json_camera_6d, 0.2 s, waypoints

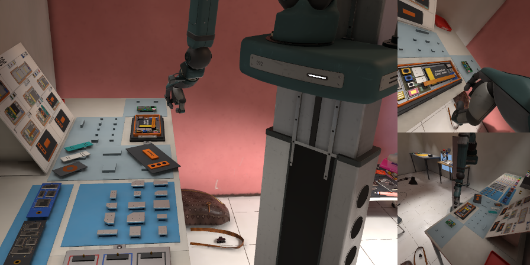R -79 -70 1407, -3 92 38, -51 -34 79, 18, tips 17 24 107, 17 70 108, 6 44 74. Base. Camera 527, 3 -93 -38
{"arm": {"position": [-0.079, -0.070, 1.407], "rotation": [-0.860, 0.168, -0.482, -0.510, -0.345, 0.788], "gripper": 0.018, "thumb": [0.017, 0.024, 0.107], "index": [0.017, 0.070, 0.108], "middle": [0.006, 0.044, 0.074]}, "base": [0.000, 0.000, 0.000]}

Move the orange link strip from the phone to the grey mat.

{"arm": {"position": [-0.080, -0.070, 1.407], "rotation": [-0.860, 0.169, -0.481, -0.509, -0.344, 0.789], "gripper": 0.018, "thumb": [0.017, 0.023, 0.108], "index": [0.018, 0.069, 0.108], "middle": [0.006, 0.043, 0.074]}, "base": [-0.054, -0.003, 0.119]}
